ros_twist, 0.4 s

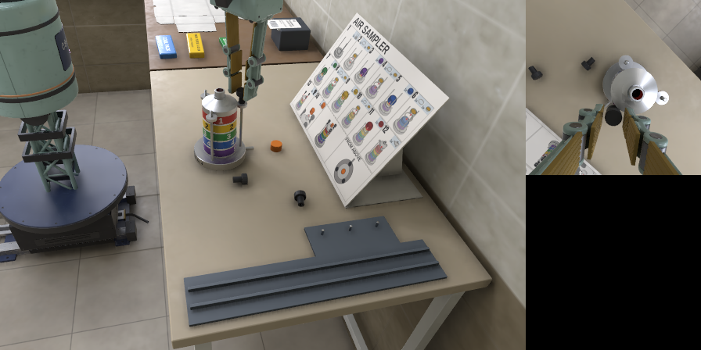R 599 -588 189, 0 0 -100, -60 80 0, 32. Base. Camera 430 -1359 632, 22 72 -66, 97 -23 7

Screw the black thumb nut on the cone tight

twist: {linear: {x: -0.001, y: 0.001, z: 0.000}, angular: {x: -0.01, y: -0.01, z: 1.51}}
gripper: {position: 0.032}
cmd_vel: {linear: {x: 0.000, y: 0.000}, angular: {z: 0.000}}
